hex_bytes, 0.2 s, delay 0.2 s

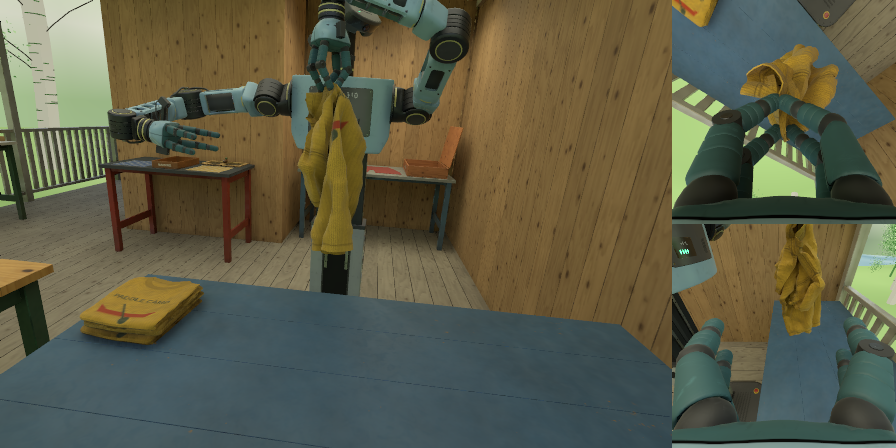R -340 88 954, 98 15 -12, -12 -2 -99, 112, tips 19 -66 131, 19 66 131, -19 66 131, -19 -66 131. L -20 -65 882, 1 99 -12, 84 6 55, 0, tips 18 1 130, 19 -9 132, -19 -7 132, -19 9 132. Base. Camera 533, 2 29 96, 100 -6 0

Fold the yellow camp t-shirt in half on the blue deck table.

83A80B7E97E681E81C0008008008008008008008008008008008008008217F07DF81F7F6884FFF800800800800800800800800800800800800800800800
